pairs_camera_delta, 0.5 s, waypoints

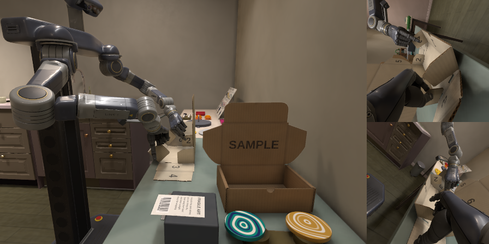R -108 120 847, 11 95 31, 7 -31 95, 71, tips 15 -12 123, 16 106 124, 6 43 74, -10 40 66, -21 39 60. L 6 83 1073, 63 78 8, 12 -20 97, 0, tips 15 -42 125, 16 -54 126, 7 -45 63, -10 -43 56, -22 -41 51. Base. Camera 357, -1 -98 -21

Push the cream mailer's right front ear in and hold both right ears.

R: position x=+38 y=+12 z=+1 rotation rx=+0.7 ry=-1.8 rz=+8.1 grip=+1 thumb thumb_x=+0 thumb_y=-1 thumb_z=+0 index index_x=+0 index_y=+0 index_z=+0 middle middle_x=+0 middle_y=+0 middle_z=+1 ring ring_x=+0 ring_y=+0 ring_z=+0 little little_x=+0 little_y=+0 little_z=+0 | L: position x=+1 y=+7 z=+3 rotation rx=+0.6 ry=-0.1 rz=+0.6 thumb thumb_x=+4 thumb_y=-16 thumb_z=-6 index index_x=+4 index_y=+19 index_z=-8 middle middle_x=+0 middle_y=+0 middle_z=+0 ring ring_x=+0 ring_y=+0 ring_z=+0 little little_x=+1 little_y=+1 little_z=+1 | base forward=+0 left=+0 turn_left=+0.0
